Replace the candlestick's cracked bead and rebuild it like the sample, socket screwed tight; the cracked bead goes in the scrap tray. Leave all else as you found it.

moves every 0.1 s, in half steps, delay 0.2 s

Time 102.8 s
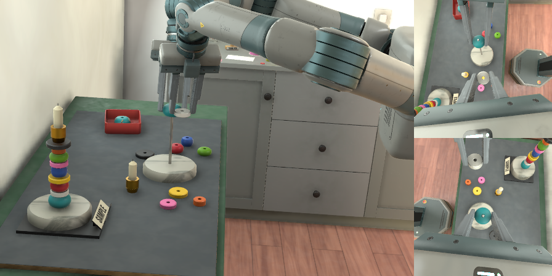C521 R485647662496592461400500509048e542587754 L491631630492592538598500519037e561574548

R503626503e486568498
R503610503
R504588501
R504562501500500500500
R504538501500500500520
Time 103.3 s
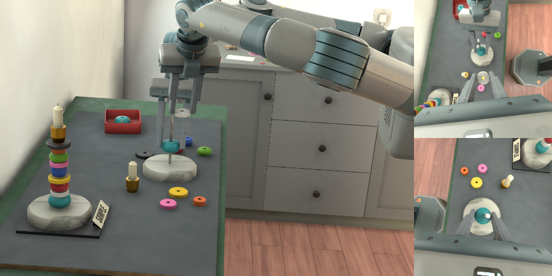C521 R485671662496592461400500509048e540598755 L491631630492592538598500519037e561574548

R504520501
hold
hold
R503496505 L503496505
R503490518 L498496518
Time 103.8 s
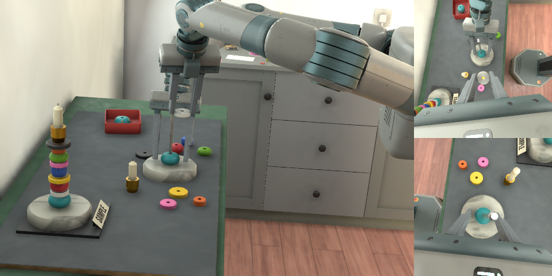C521 R485676662496592461400500509068e539602755 L491631630492592538598500519037e561574548

R506482535 L494496538
R508470569 L488498572
R510464602500500500495 L482500603e447482576
R512474628 L479504626e440480592
R513492638500500500494 L478508631e440484598
